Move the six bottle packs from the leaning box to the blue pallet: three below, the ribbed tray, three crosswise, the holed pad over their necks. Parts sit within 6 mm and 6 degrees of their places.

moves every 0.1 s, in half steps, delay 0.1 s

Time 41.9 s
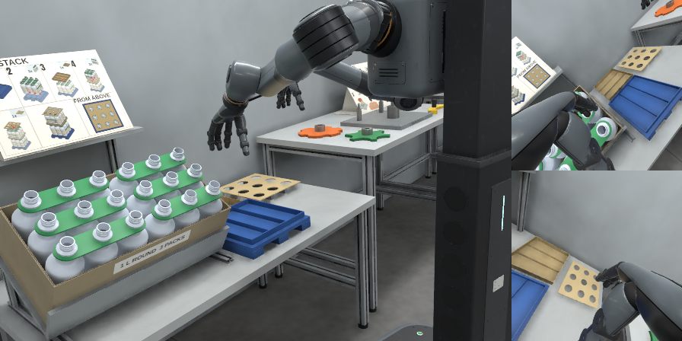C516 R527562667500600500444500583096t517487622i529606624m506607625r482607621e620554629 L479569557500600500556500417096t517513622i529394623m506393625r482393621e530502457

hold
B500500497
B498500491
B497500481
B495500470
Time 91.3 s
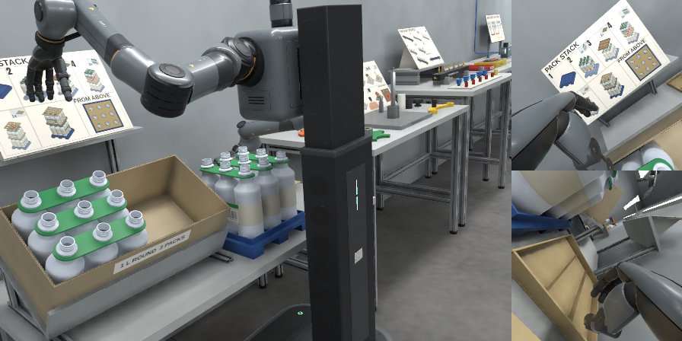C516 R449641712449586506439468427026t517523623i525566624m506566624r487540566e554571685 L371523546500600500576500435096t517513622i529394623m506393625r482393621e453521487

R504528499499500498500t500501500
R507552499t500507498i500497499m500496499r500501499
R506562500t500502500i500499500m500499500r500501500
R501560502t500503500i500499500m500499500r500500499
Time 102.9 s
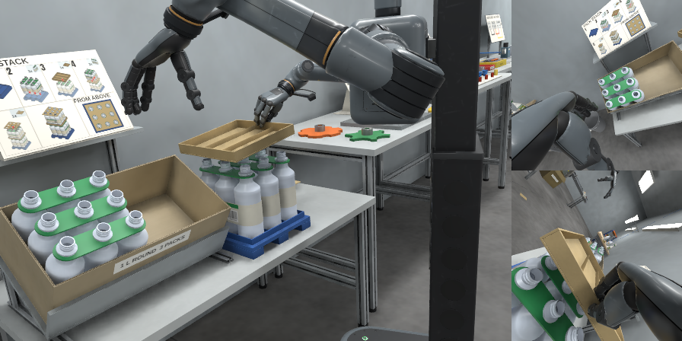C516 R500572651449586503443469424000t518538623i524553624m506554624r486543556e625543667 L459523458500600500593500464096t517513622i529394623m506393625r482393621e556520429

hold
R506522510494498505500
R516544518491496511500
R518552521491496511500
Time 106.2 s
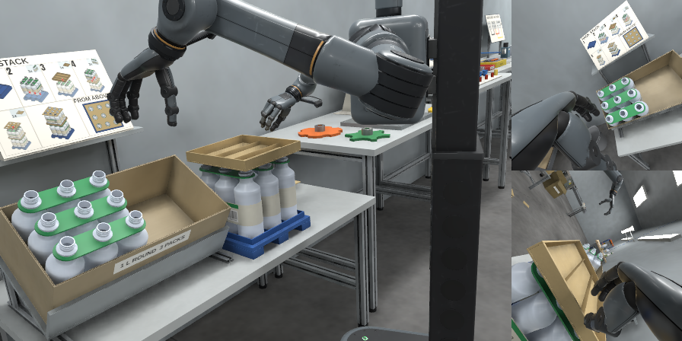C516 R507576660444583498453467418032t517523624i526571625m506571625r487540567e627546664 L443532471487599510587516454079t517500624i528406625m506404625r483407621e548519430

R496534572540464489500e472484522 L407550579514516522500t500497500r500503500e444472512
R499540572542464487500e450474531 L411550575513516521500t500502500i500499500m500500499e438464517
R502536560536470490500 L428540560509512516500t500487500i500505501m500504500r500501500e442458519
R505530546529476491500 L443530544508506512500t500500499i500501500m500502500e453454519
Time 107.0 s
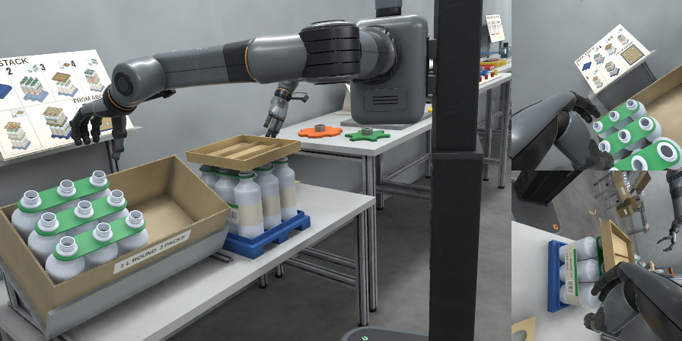C516 R508592684452586518493517402032t517523624i526571625m506571625r487540567e611541672 L411548496470592525574539445066t517493624i527411625m506410624r484410621e524515438

R509558547535472488500 L426540562506508510500e433588551
R516572555540466489500 L417546572505506512500
R521584558543464489500 L412550579504506510500
R523592557545464488500 L414550575504506507500
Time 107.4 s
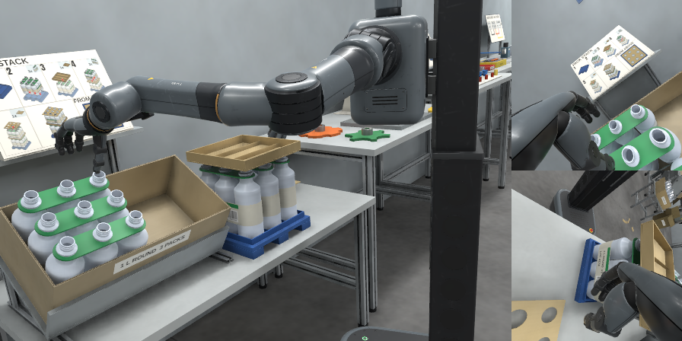C516 R510603694454584530515540410032t517523624i526571625m506571625r487540567e607540673 L396556508466589531568546443069t517496623i527410625m506411624r484410621e512529448

R525600553546462489500 L431550560502504506500
R529608549546462489500 L453548544
R526606539539468490500 L476532521
R518602527529478493500 L492514507
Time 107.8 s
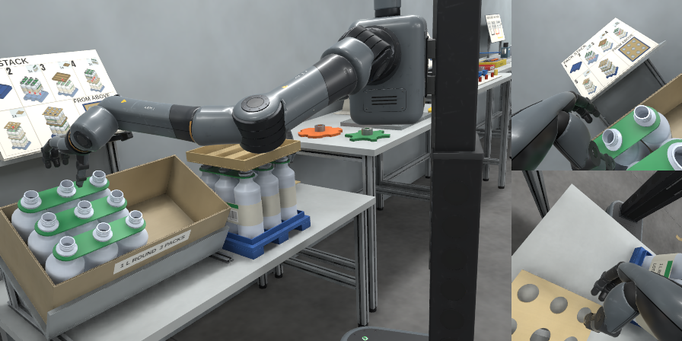C516 R516625707450576543543564436032t517523624i526571625m506571625r487540567e605545672 L381567521464587534564549441069t517496623i527410625m506411624r484410621e498538466

R510590515519486497500
R507576505 L499500498501500502500
R503552500503500500500
R500524497
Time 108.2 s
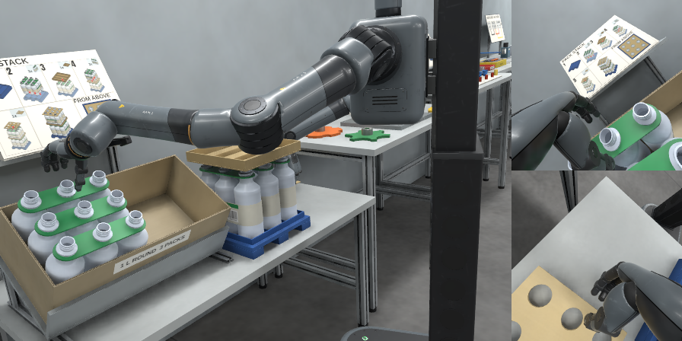C516 R519645711448571547553570452032t517523624i526571625m506571625r487540567e600553668 L380569522463587534564550442069t517496623i527410625m506411624r484410621e498539468

hold
hold
R500498500
hold
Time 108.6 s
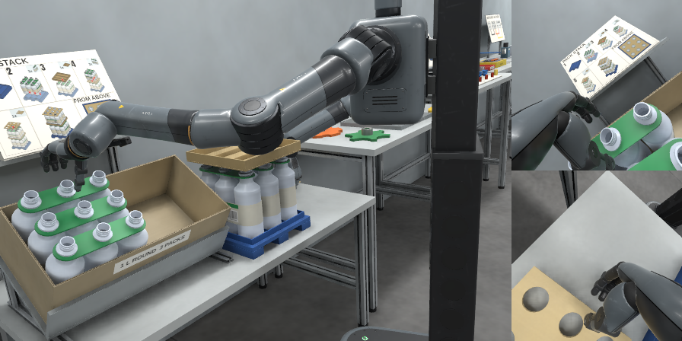C516 R519648711448571548552571453032t517523624i526571625m506571625r487540567e599554667 L380569522463587534564550442069t517496623i527410625m506411624r484410621e498539468

L498502501
L488516511
L476530521
L471546525
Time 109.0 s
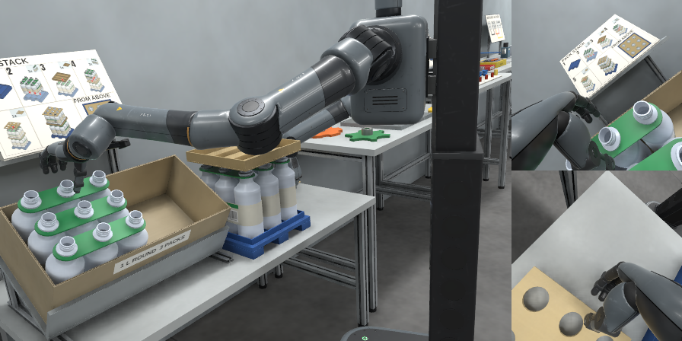C516 R519647711448571548552571453032t517523624i526571625m506571625r487540567e599554667 L378571523463587534564550442069t517496623i527410625m506411624r484410621e497539470

R501502502 L474550525t500495500i500503500m500503500r500503500
R501500502 L482542519t500493500i499506500m500505500r500505500
R500498500 L489528509m500505500
L495516504t500494500i499505500m500505500r500505500
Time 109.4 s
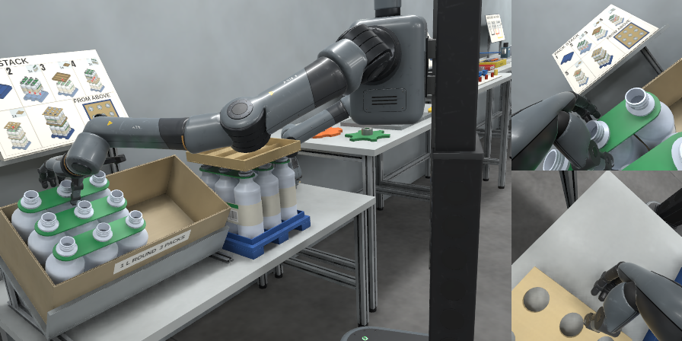C516 R519648711448571548552571453032t517523624i526571625m506571625r487540567e599554667 L373581528464587534564550442060t517491623i527414625m506414624r484414621e492541482

L497508500t500500501i500505500m500505500r500505500
L497504500t500501500i500505500m500505500r500505500
Li500505500m500505500r500505500
Li500505500m500505500r500499500
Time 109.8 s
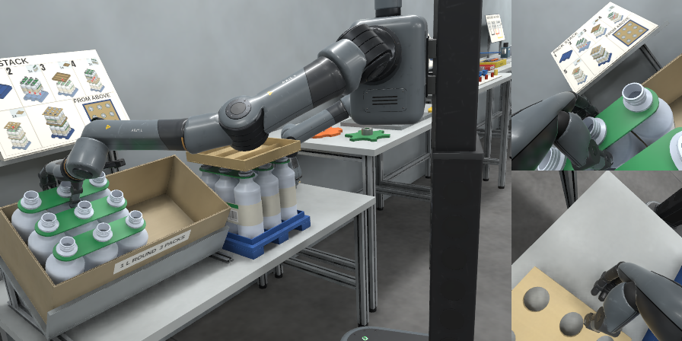C516 R519648711448571548552571453032t517523624i526571625m506571625r487540567e599554667 L372583529463587534564550442054t517490624i527420625m506420624r484419621e491541485

Li500499500m500505500
Li500499500m500505500r500498500
L503494497m500502500
L512466487t500493500i500504500r500501500
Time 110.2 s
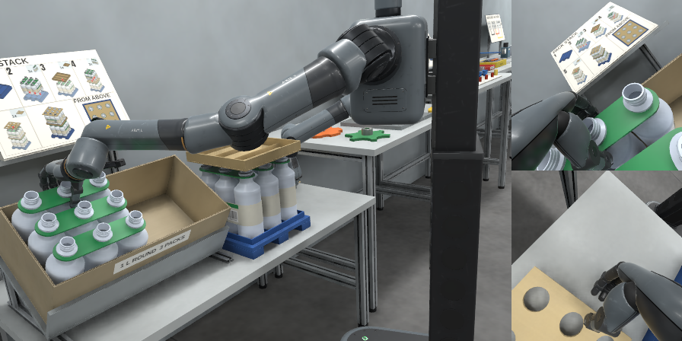C516 R519648711448571548552571453032t517523624i526571625m506571625r487540567e599554667 L372583529463587534564550442051t517490623i527421625m506425625r484418621e491541485

L524432476t500486499i499508499m500502499r500502500e524490427
R502498499 L538400467t501482499i499510499m500504499e532474409
L547380459r500502500e533460407
L550372457t502484499i499510499m500507499r500502500
